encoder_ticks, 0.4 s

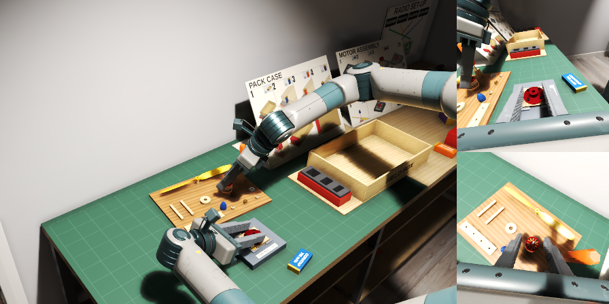R joints 64 50 -83 108 -140 70 71, 680 -291 56, 52 -4 -85, -8 -100 0, 52. L joints 40 4 -37 64 -86 92 -85, 547 -113 54, -47 -80 -37, -86 51 0, 45. Torso joints 748. Base. Camera 392 681 835, 23 -80 -56, -95 -31 5
2772,2615,1104,3277,453,2844,2851,52,2503,2096,1632,2771,1066,3100,1076,45,748,0,0,2048

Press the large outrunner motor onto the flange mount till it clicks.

2770,2615,1104,3277,452,2842,2852,12,2503,2096,1632,2771,1066,3100,1076,45,748,0,0,2048
